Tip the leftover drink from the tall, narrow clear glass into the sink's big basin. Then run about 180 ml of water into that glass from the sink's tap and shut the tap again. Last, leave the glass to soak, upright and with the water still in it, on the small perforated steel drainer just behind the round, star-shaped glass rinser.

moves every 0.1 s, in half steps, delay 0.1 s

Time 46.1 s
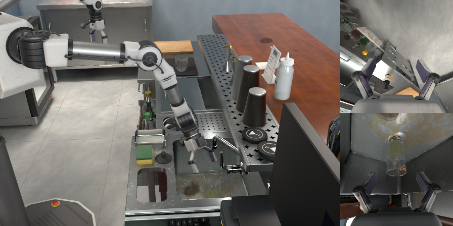C531 R536730525538582457575501566095e480615543 L401660718500600500426500568096e355562669

hold
R495496497
hold
hold
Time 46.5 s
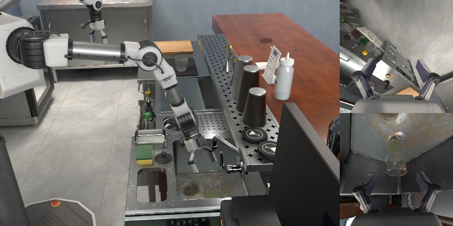C531 R535730525538582457575501566095e480615543 L401660718500600500426500568096e355562669

hold
R499504494
R504514487
R511530478
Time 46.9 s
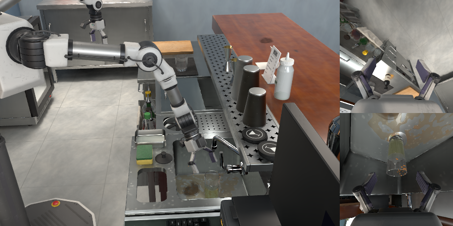C531 R536731524538582457575501566095e480615543 L401660718500600500426500568096e356562669

R516542473
R516544473
R515538478
R510524484
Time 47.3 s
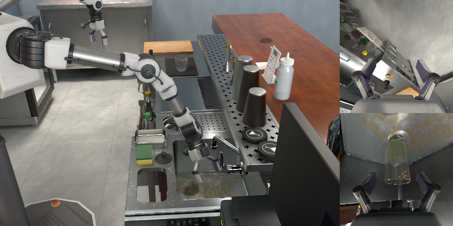C531 R539739519537582456575501566095e478627541 L401660718500600500426500568096e356562669

R503512491
R497502496
hold
R496496499
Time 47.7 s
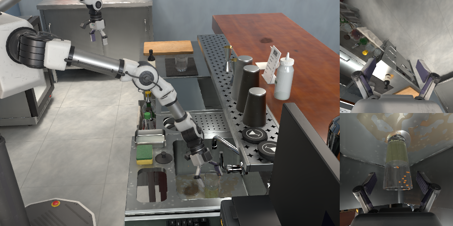C531 R541743517538582457575501566095e476633540 L401660718500600500426500568096e355562669

R496496499500500500460
R496496499500500500460
R496496499500500500460
R496496499500500498460
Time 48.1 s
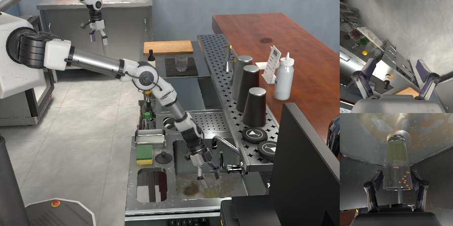C531 R541743517537582457575501566061e476633540 L401660718500600500426500568096e355562669

R496496499500500498490
R496496499500500500490
R496496499502500500490
hold
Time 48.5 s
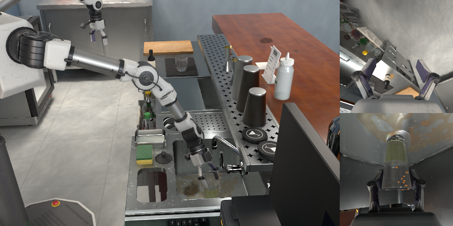C531 R541743517537582457575501566060e476633540 L401660718500600500426500568096e356562669

R496496501
hold
hold
hold
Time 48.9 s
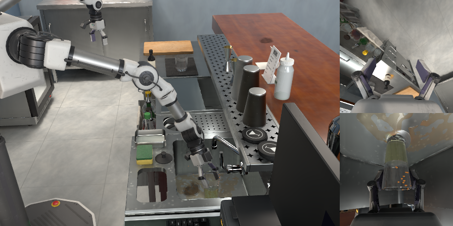C531 R541743517537582457575501566060e476633540 L401660718500600500426500568096e356562669

hold
hold
hold
R496496501
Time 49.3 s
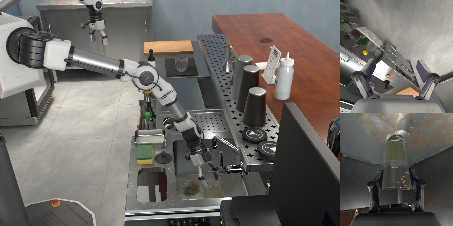C531 R541743517538582457575501566060e476633540 L401660718500600500426500568096e356562669

hold
hold
R496496501
hold
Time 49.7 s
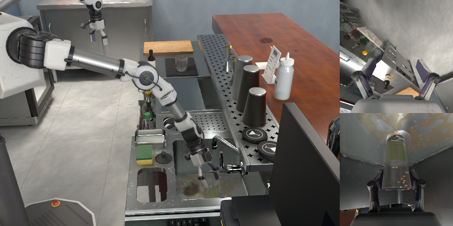C531 R541743517538582457575501566060e476633540 L401660718500600500426500568096e356562669

hold
R496490501
R494482503
R495464509
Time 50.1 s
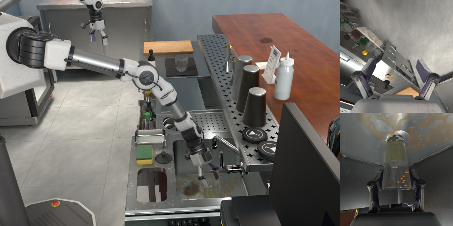C531 R541743518538582457575500566060e476633540 L401660718500600500426500568096e355562669

R495448519498498500500
R493428535498496500500
R491416548500496498500
R493408560500494498500
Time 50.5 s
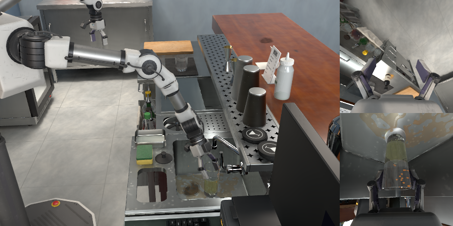C531 R541733523538582458574500568060e479622541 L401660718500600500426500568096e355562669

R492406564500492500500
R492404568500492500500
R492404570500492500500
R492404570498492500500
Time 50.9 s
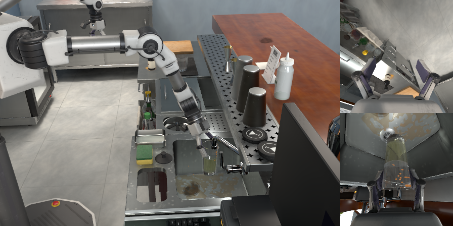C531 R540714536541582460570500572060e481603544 L401660718500600500426500568096e355562669

R492406570500492500500
R493410572500492498500
R493418574500492498500
R494434582500492500500
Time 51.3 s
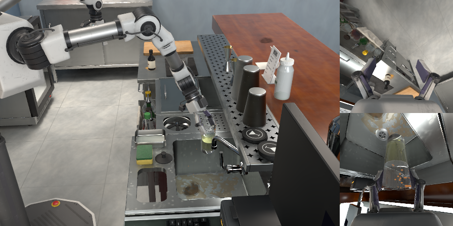C531 R539697551543582462565500576060e479587548 L401660718500600500426500568096e355562669

R495452588500494500500
R496472596500494498500
R497486600500494498500
R497494602500494500500
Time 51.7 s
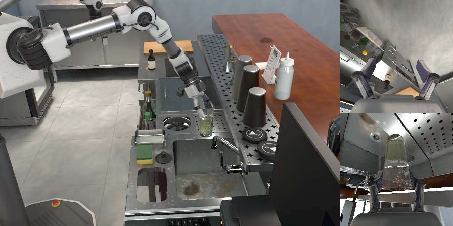C531 R539689569545582464562501578060e474582558 L401660718500600500426500568096e355562669

R497496600502494500500
R497498598502494498500
R497502589500494498500
R497508573500494498500
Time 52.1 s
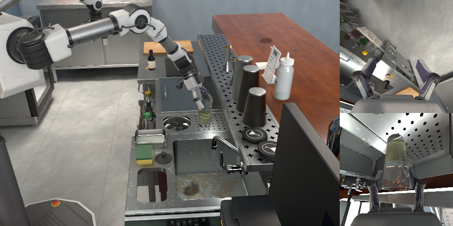C531 R539689589546582466559501581060e468589572 L401660718500600500426500568096e356562668

R496512553
R497512531
R496510515
R496506503
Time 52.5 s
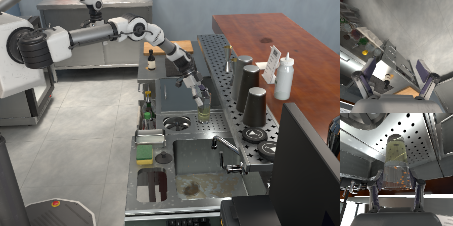C531 R539693600547582466558501582060e464598579 L401660718500600500426500568096e355561668

R496500499
hold
hold
hold
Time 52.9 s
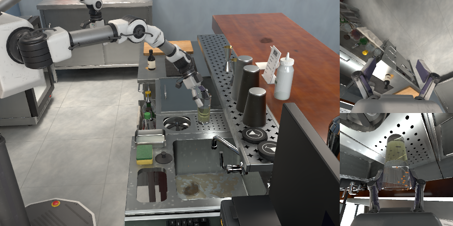C531 R539694600547582467557500582060e464600579 L401660718500600500426500568096e355561668

hold
R495496497
hold
hold
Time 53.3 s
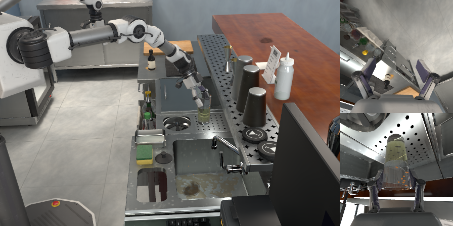C531 R539694600547582467557500582060e464600579 L401660718500600500426500568096e355561668

R495498497500500500536
hold
hold
hold
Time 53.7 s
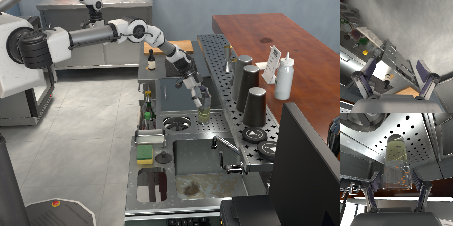C531 R539694600547582467558500582089e464601579 L401660718500600500426500568096e355562668

hold
hold
R496494499
R492490499
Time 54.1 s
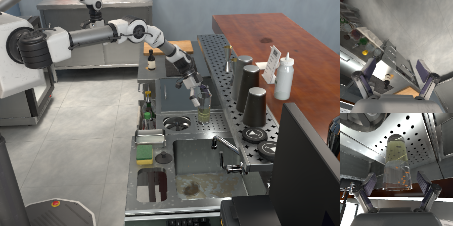C531 R539694600547582467558500582096e464601579 L401660718500600500426500568096e355562668

R488482502
R483472507
R474460512
R464450518
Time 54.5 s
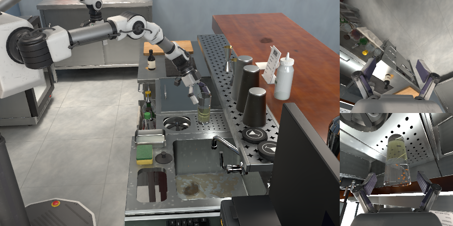C531 R537690601547582467557500582096e463597579 L401660718500600500426500568096e355562668

R457444521
R451442522
R448448520
R450454518
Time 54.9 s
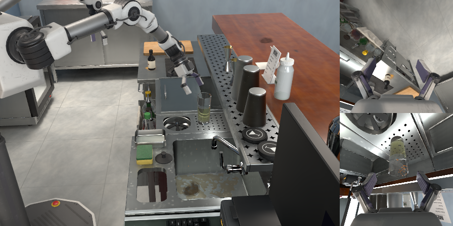C531 R529680606547582467557500582096e459584582 L401660718500600500426500568096e355562668

R459466512
R473478508
R484488504
hold
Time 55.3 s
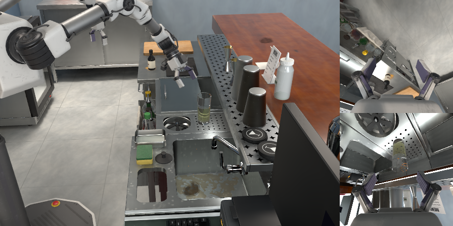C531 R522674608547582467557500582096e455576584 L401660718500600500426500568096e356562669

hold
hold
R497498496
hold
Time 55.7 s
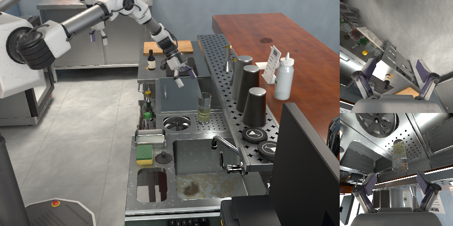C531 R521673608547582467557500582096e454575585 L401660718500600500426500568096e356562669

hold
hold
hold
hold
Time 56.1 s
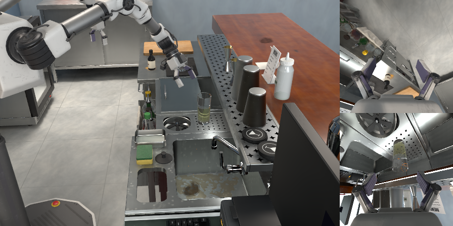C531 R521673608547582467557500582096e454575585 L401660718500600500426500568096e355562669

hold
hold
hold
hold
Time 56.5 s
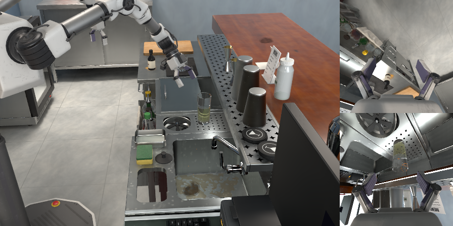C531 R521673608547582467557500582096e454575585 L401660718500600500426500568096e355562669

hold
hold
hold
hold
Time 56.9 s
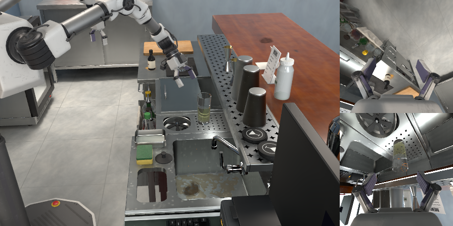C531 R521673608547582467557500582096e454575585 L401660718500600500426500568096e355562669

done
